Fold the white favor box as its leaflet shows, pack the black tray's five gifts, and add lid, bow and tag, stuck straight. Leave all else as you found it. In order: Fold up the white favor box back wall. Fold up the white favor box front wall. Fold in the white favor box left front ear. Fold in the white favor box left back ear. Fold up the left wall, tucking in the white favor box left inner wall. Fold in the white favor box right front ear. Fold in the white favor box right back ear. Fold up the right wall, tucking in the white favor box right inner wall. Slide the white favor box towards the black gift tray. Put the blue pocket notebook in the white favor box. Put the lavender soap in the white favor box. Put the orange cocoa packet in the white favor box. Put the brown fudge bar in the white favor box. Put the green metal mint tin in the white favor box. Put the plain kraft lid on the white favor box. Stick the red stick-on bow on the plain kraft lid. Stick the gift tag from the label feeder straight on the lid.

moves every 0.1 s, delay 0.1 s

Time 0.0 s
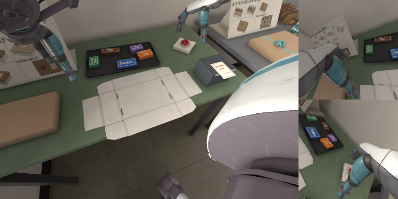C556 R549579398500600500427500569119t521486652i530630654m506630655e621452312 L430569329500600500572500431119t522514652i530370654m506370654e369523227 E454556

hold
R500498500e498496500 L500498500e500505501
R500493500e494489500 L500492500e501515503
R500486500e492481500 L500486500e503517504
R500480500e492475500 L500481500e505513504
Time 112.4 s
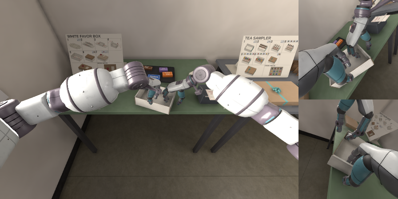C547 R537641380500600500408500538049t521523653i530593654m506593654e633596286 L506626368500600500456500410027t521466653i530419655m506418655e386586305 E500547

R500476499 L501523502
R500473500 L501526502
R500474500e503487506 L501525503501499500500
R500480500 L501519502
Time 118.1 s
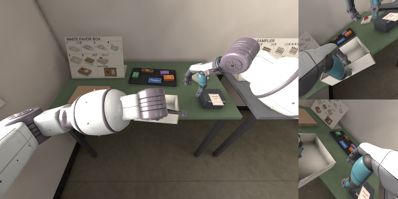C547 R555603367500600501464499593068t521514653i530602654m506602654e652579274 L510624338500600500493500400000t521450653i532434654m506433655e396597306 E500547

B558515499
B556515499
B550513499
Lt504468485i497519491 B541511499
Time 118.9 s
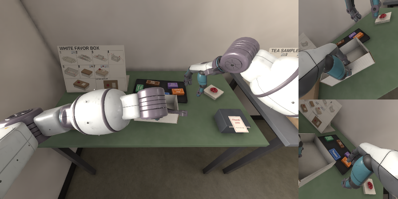C547 R555603366500600500464500593068t521514653i530602654m506602654e652579272 L511624338500600499493499400000t521450653i531434654m506433655e397596304 E500547

L501498497
L500499500501500500500
L499501502
hold
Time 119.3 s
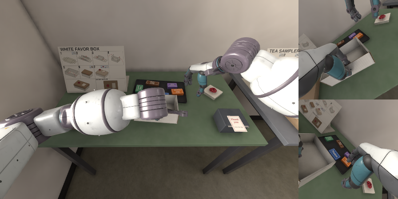C547 R555603367500600501464499593068t521514653i530602654m506602654e652579274 L511624338500600500493500400000t521450653i531434654m506433655e396596306 E500547

hold
hold
hold
hold
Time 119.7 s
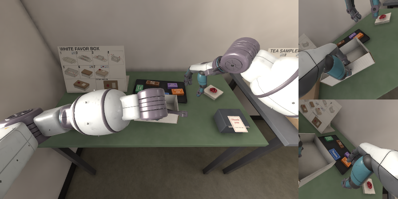C547 R555603367500600500464500593068t521514653i530602654m506602654e652579273 L510624338500600501493501400000t521450653i531434654m506433655e396596306 E500547

L500506500
L500513498t505468485i497520491m501514493
L500523497
L500529497
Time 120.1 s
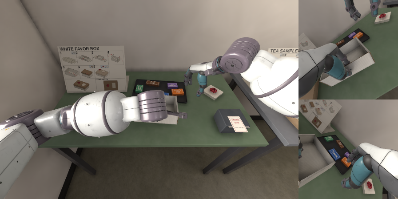C547 R555603366500600500464500593068t521514653i530602654m506602654e652579273 L511627338500600500493500400000t520450653i529434654m506433655e396598304 E500547

L500528498i504523489e497510491
L500522499e497506494
L500514499e498504496
L500508499t503475490i500516493m500509495
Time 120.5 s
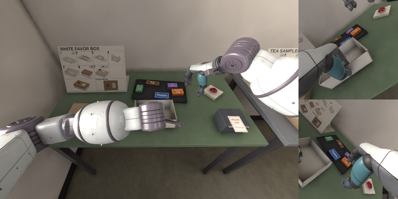C547 R555603367500600500464500593068t521514653i530602654m506602654e652579273 L511638337500600501494500400000t521450653i529434654m506435655e395602301 E500547

L500503500t501491497i499505498m500503498
Lt499500500i499499500m500499500
hold
Lt500500499i500499500
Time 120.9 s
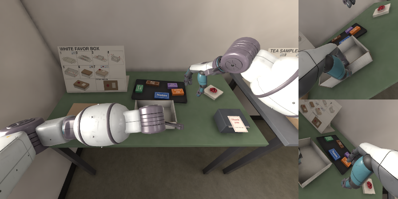C547 R555603366500600500464500593068t521514653i530602654m506602654e652579273 L511640337500600501493501400000t521452653i528432655m506433655e394603300 E500547

Lt500500499m500499500
Lt500502500i500497500m500497500
Lt500507500i500493500m500491500
Lt500511500i501490500m500490500
Lt500511500i501489500m500489500
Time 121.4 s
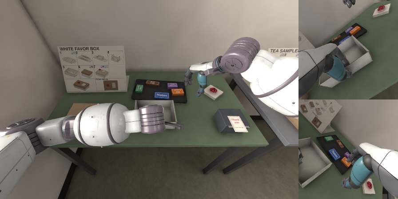C547 R555603366500600500464500593068t521514653i530602654m506602654e652579273 L511640337500600501493501400006t521455653i528428654m506429655e394603300 E500547

Lt500509500i501491500m500491500
Li501495500
hold
hold
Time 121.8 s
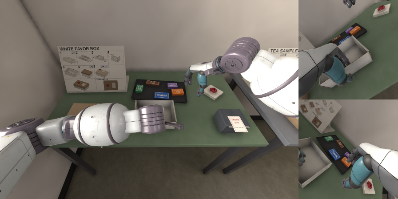C547 R555603366500600500464500593068t521514653i530602654m506602654e652579273 L511640337500600501493501400029t521466653i529417654m506417655e394603300 E500547

hold
hold
R497502503500497500500t501497500i500502500m500502500 L500494500
R494504506500494500500t501494500i500506500m500506500 L500485500
R488508512500489500500t500491500i500509500m500509500 L500473500
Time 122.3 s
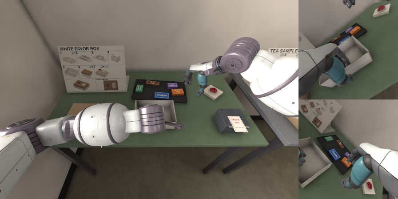C547 R555603367500600500462500593069t521514653i530603654m506603654e652579274 L511639337500600501493501400031t521467653i530416654m506416655e394603300 E500547

R484512516500484500500t500489500i500510500m500510500 L497465501e501484511
R482514519500482500500t500489500i500510500m500511500 L489464503500502500500e491479508
R481514520500481500500t500489500i500510500m500511500 L479468506500504500500e479478501
R479514519500481500500t500490500i500509500m500510500 L466476509499505500500e464478489
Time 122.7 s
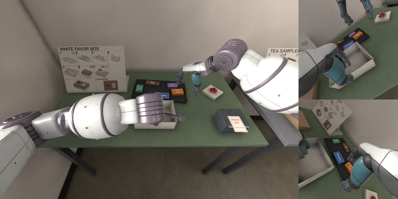C547 R549608373500600500443500582093t521501653i530615655m506615655e646582279 L508625337500600501492501400031t521467653i530416654m506416655e393597304 E500547

R479513519500481501500t500494500m500506500 L455481512499507500500e451476478
R480514519501481501500 L449485513500508500500e445474470
R480515519501481500500 L447487513500509500500e445473465
R481515520500481500500 L447487514500509500500e448472462
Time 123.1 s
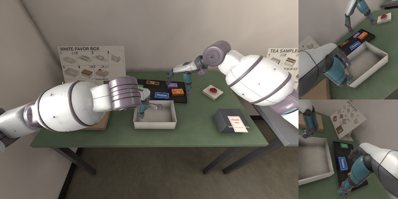C547 R540614382500600500422500562112t521492653i530624655m506624655e638586288 L491617342500600501482501402031t521467653i530416654m506416655e374586295 E500547

R481516520500481500500 L447487514499509499500e452471459
R481516519500482500500 L447487514499509499500e457471458
R480516518500482500500 L447487514500508500500e462471459
R481516518500482500500 L449488513500508500500
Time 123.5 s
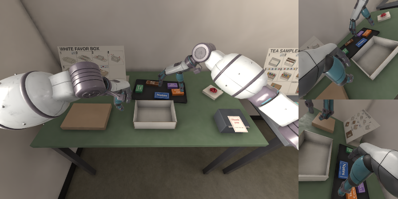C547 R531621390500600500407500537112t521491653i530624655m506624655e625588298 L468611347500600500469500405031t521467653i530416654m506416655e353574278 E500547

R483515518500483500500 L453489513500508499500
R487512513500487500500 L464492510500506499500
R492507508501492500500 L477495506500503500500
R497503504 L490498503500501500500
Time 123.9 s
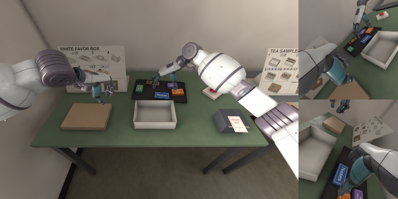C547 R524627397499600499401500513112t521491653i530624655m506624655e613589307 L448606352500600501458501409031t521467653i530416654m506416655e343564263 E500547

hold
R501500500500500499500 L500500500
hold
R499500500500500500500
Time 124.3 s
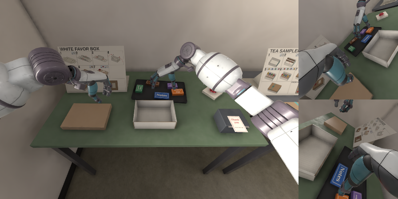C547 R523628399500600500400500510112t521491653i530624655m506624655e610589309 L446606353500600501457501410031t521467653i530416654m506416655e341563262 E500547

hold
hold
R500507499
R500515498
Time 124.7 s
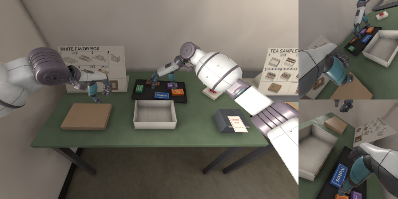C547 R523628399500600500400500510112t521491653i530624655m506624655e610589309 L445606353500600501457501410031t521467653i530416654m506416655e341563262 E500547

R499526498
R498532498t500501500i500498500m500499500
R499532498t500504500i500495500m500495500
R499526499i500495500
